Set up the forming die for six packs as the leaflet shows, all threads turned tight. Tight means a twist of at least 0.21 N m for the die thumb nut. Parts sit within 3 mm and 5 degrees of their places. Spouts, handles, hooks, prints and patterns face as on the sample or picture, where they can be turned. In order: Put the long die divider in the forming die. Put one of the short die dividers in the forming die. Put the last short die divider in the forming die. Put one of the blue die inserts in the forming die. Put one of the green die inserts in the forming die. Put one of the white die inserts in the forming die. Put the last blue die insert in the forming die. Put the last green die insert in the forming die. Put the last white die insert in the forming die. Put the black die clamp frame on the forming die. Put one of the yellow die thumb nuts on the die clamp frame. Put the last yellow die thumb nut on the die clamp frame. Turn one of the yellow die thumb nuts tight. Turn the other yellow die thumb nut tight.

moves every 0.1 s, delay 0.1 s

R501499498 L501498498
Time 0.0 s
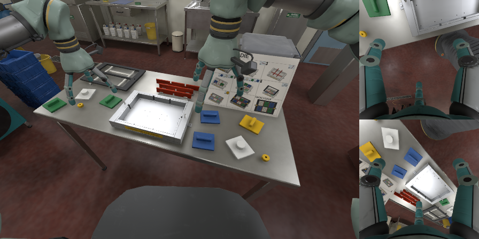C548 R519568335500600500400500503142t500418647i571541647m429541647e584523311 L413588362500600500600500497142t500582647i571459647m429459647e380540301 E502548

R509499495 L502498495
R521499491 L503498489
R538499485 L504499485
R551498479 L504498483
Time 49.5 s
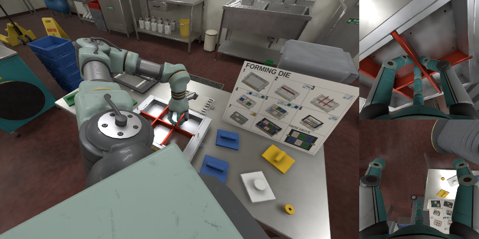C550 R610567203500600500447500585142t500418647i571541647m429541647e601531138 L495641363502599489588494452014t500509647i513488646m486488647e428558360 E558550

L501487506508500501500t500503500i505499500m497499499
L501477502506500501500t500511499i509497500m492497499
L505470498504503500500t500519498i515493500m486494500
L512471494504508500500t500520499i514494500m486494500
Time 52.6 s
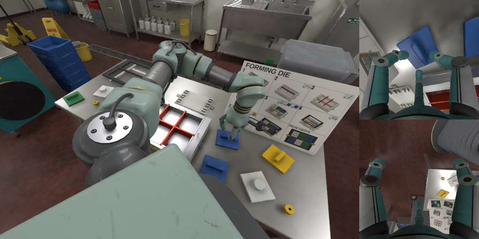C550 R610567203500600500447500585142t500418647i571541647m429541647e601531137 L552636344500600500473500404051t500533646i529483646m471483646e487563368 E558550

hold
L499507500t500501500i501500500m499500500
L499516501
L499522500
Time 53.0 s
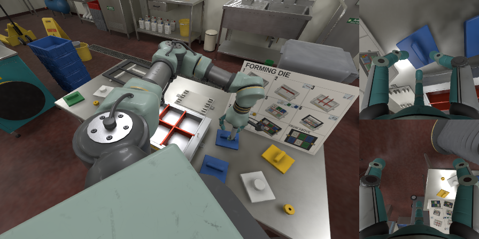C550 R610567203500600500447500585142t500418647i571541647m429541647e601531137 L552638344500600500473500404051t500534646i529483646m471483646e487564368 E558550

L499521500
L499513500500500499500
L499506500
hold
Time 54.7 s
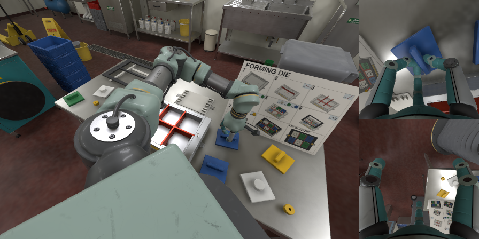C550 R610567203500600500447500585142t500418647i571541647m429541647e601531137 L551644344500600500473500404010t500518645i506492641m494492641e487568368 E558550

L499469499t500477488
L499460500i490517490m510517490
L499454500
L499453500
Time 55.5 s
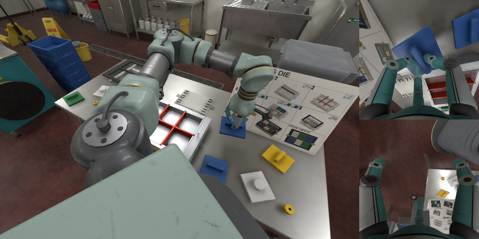C550 R610567203500600500447500585142t500418647i571541647m429541647e601531137 L552620344500600500473500404010t500519646i506493642m494493642e486555369 E558550

Lt500477487i484513486m516513486
hold
L499498500
L492499501500497500500
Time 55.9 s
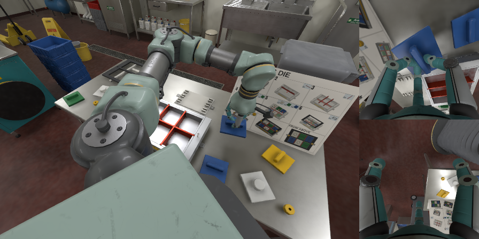C550 R610567203500600500447500585142t500418647i571541647m429541647e601531137 L552619344500600500473500404009t500518646i506492642m494492642e486554369 E558550

L478499503500492500500
L460501506500486500500
L445501509499480499500
L436502510499477499500
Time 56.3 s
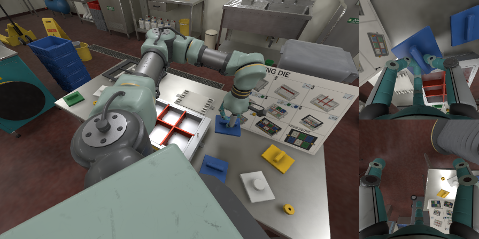C550 R610567203500600500447500585142t500418647i571541647m429541647e600531137 L543620346500600500483500401009t500518646i506492642m494492642e479554370 E558550

L433502511499476499500
L433502510499476500500
L433502510499476500500
L433502510500476500500
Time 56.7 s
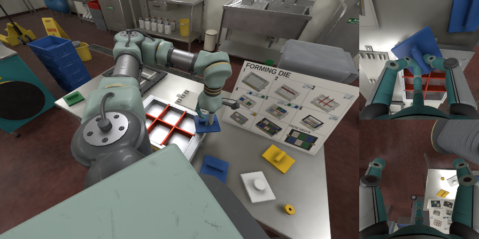C550 R610567203500600500447500585142t500418647i571541647m429541647e601531137 L521621349502600499512499401009t500518646i506492642m494492642e456556369 E558550

L433502510500475501500
L433502510499475501500
L434502510499475500500
L433502510499476500500
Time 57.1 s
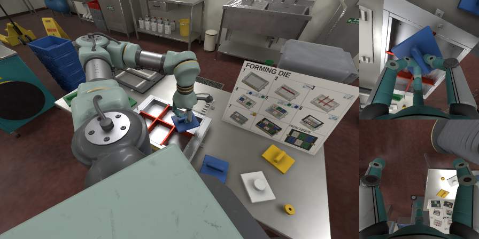C550 R610567203500600500447500585142t500418647i571541647m429541647e601531137 L498622353502600499541498409009t500518646i506492642m494492642e430556361 E558550

L433502509499476500500e439496456
L433502509499476500500t500477488i485515487m515515487e443498452
L434503509500476500500e449499450
L434504510500476500500e455499449
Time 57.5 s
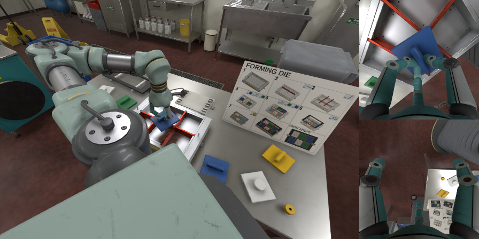C550 R610567203500600500447500585142t500418647i571541647m429541647e602531138 L475623357502600498565497424009t500518646i506492642m494492642e408555346 E558550

L434506510499476500500e461499450
L441509509499478500500e470500457
L454513506500483500500e480502469
L470514503500489501500e489502483
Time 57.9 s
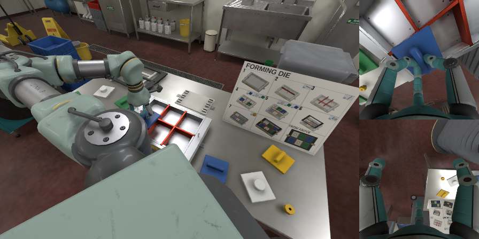C549 R610567204500600500447500585142t500418647i571541647m429541647e602531138 L454627361503600498584496445009t500518646i506492642m494492642e393555328 E558550

L485511502e496503492
L495507501
hold
L500501498
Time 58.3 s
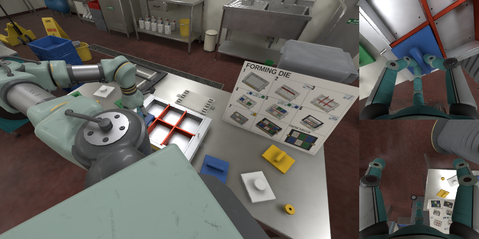C550 R610567204500600500447500585142t500418647i571541647m429541647e602531138 L448631362503600498587497451009t500518646i506492642m494492642e391556323 E558550

hold
hold
hold
hold
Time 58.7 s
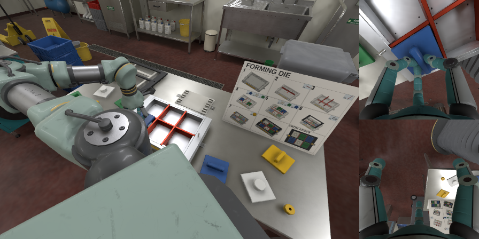C550 R610567204500600500447500585142t500418647i571541647m429541647e602531138 L448631361503600498587497451009t500518646i506492642m494492642e391556323 E558550

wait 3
L500498499
hold
hold
L500499498500501498500
L501499497
L500499497500501498500t500477487i486516486m515515486
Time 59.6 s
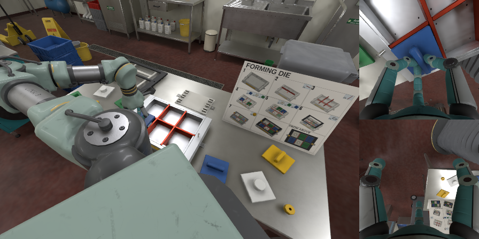C550 R610567204500600500447500585142t500418647i571541647m429541647e602531138 L448631361503600498587496451009t500518646i506492642m494492642e391556323 E558550

L500499498
L499502498
L500506499i484514486m516513486
L500512499
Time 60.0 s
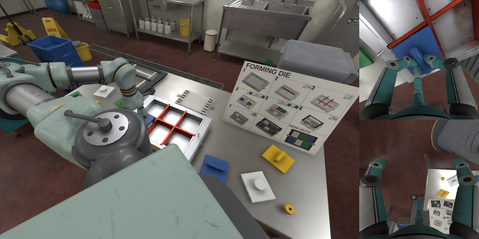C550 R610567204500600500447500585142t500418647i571541647m429541647e602531138 L449632361505600498587495450009t500518646i506492642m494492642e390556322 E558550

L500516500
L499518499
L499518499e502508503
L499513499e500507501
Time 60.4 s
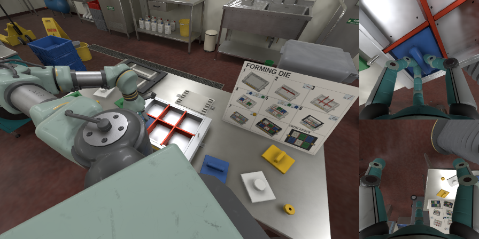C550 R610567204500600500447500585142t500418647i571541647m429541647e602531138 L449638361505600498587495450009t500518646i506492642m494492642e391558323 E558550

L500507499
L500502499
hold
hold
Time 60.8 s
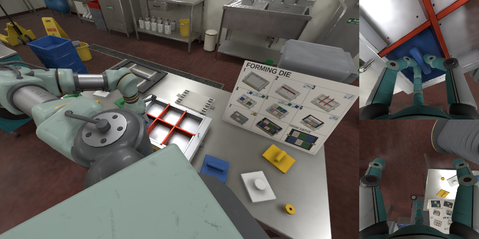C550 R610567204500600500447500585142t500418647i571541647m429541647e602531138 L449641361505600498587495450009t500518646i505492642m494492642e391559324 E558550

hold
Lt500488495i492507494m508507494
Lt500499500i499500500m501500500
Lt500502500i501499500m499499500
Lt500503500i502499500m498499500
Lt500503500i503499500m497499500
Lt500508499i510496501m490496501
Lt500511500i516494503m484494503
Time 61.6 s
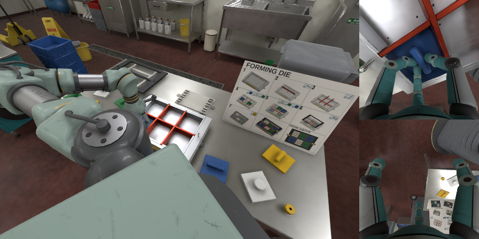C550 R610567204500600500447500585142t500418647i571541647m429541647e602531138 L449641361505600498587495450016t500522647i508490643m492490643e391559324 E558550

Lt500508500i516494503m484495503
Li512496502
Li507498501m493498501
L499499499501500501500i505499501m494498501
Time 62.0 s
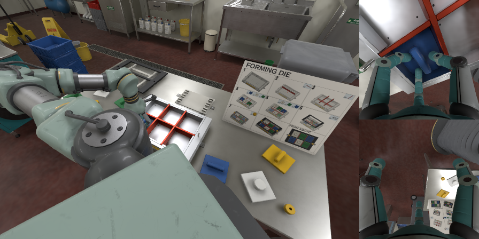C549 R610567204500600500447500585142t500418647i571541647m429541647e602531138 L449641361505600498587495450042t500532646i523485645m477486645e391559324 E558550

L500498499502500503500i505499501m494498502
L500492499502500504500
L500483499i502500501
L499472499i499500500m500499500
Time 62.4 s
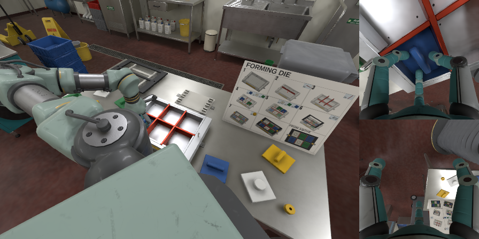C549 R610567204500600500447500585142t500418647i571541647m429541647e602531138 L449640361502600500587498450050t500532646i529484646m471484647e392558325 E558550

L499463499500500499500m502500500e495491492
L499460499499500498500
L499461499498500496500
L499471499
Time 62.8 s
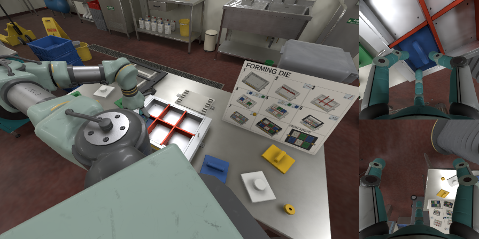C550 R610567204500600500447500585142t500418647i571541647m429541647e602531138 L449630361502600500587498450049t500532646i528484646m472483647e390555323 E558550

L499483499499500498500
hold
hold
hold
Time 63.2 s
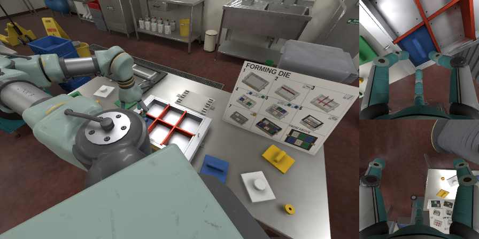C549 R610567204500600500447500585142t500418647i571541647m429541647e602531138 L449622361505600498587495450049t500532646i528484646m472484647e390553321 E558550

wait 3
B498504500
B494511500
B489520500
B484528500
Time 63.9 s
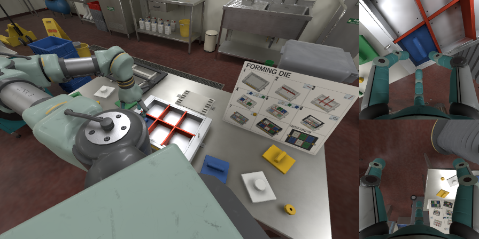C549 R610568204499600500447500585142t500418647i571541647m429541647e600531139 L448622361504600498587496450049t500532646i528484646m472484647e388553322 E558550

B480536500
B476543499
B473549499
B470554499
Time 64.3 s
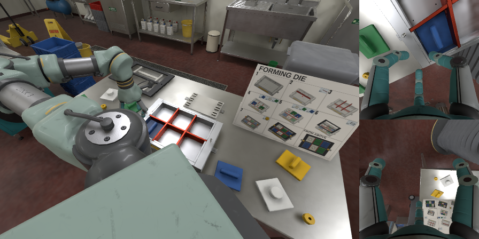C549 R610567204500600500447500585142t500418647i571541647m429541647e601531139 L448622361504600498587495450049t500532646i528484646m472484647e388553321 E558550

B468558500
B466561500
B465563500
B464564499
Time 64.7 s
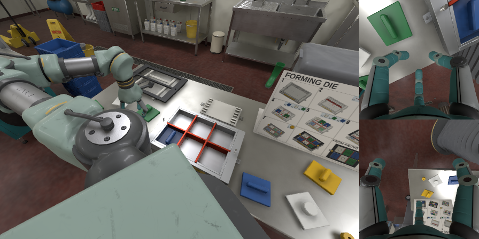C549 R610567204500600500447500585142t500418647i571541647m429541647e601531138 L448622361504600498587495450049t500532646i528484646m472484647e389553321 E558550

B464565499
B465563499
B467561499
B468557500
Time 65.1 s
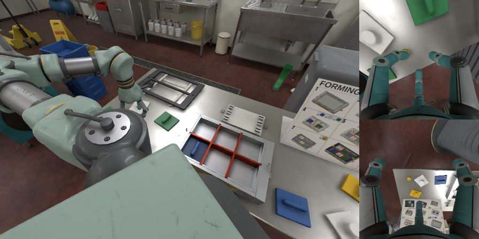C550 R610567204500600500447500585142t500418647i571541647m429541647e602531138 L449623361505600498587495450049t500532646i528484646m472484647e390553321 E558550

B471552500
B474546500
B478541499
B481534499
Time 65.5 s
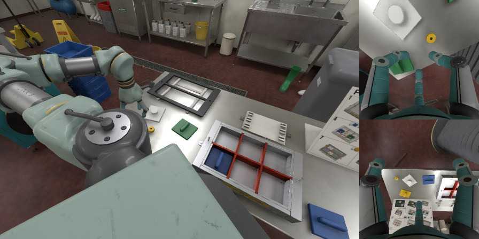C550 R611567203500600500447500585142t500418647i571541647m429541647e603531137 L449623360505600498587495450049t500532646i528484646m472484647e391553321 E558550

B485526500
B490517500
B495509500
hold
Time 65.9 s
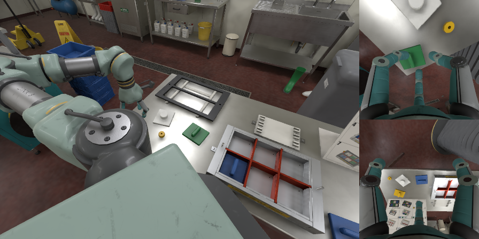C550 R611567203500600500447500585142t500418647i571541647m429541647e603532137 L449623360505600498587495450049t500532646i528484646m472484647e391553320 E558550

L502498498500500500500
hold
hold
hold
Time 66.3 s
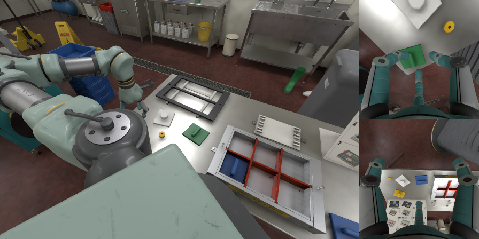C549 R611568204500600500447500585142t500418647i571541647m429541647e601532138 L449622361505600498587495450049t500532646i528484646m472484647e389553322 E558550

hold
hold
hold
hold
